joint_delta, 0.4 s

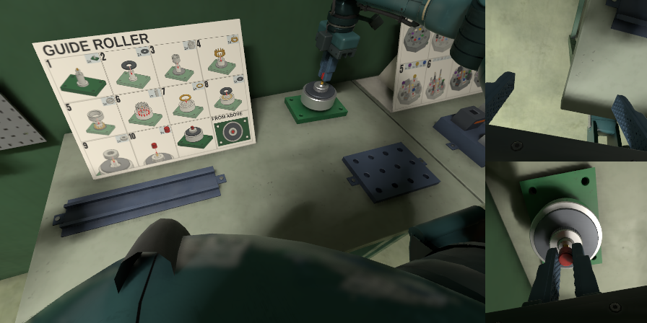R joints 99 41 -110 47 -76 85 -86, 594 -417 120, 0 0 -100, -100 0 0, 15. L joints 107 91 -99 133 -85 96 -138, 299 353 146, 0 0 -100, 0 -100 0, 110. Torso joints 395. Base. Head -17 52. Camera 101 -22 466, 59 -18 -78, -29 -96 0

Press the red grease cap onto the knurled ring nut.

R481497501497499482500494 B500500500
